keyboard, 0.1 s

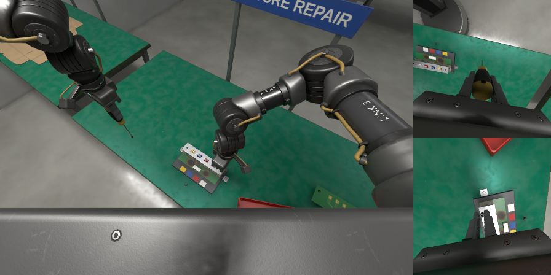R 68 650 250, 0 100 0, -59 0 -81, 10. L -300 454 354, 0 100 -1, -80 1 60, 32. Base. Head 0 60. Camera 1528, 0 87 50, 100 0 0

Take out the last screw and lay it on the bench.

R> d15 f7 w7 x3 L> x32
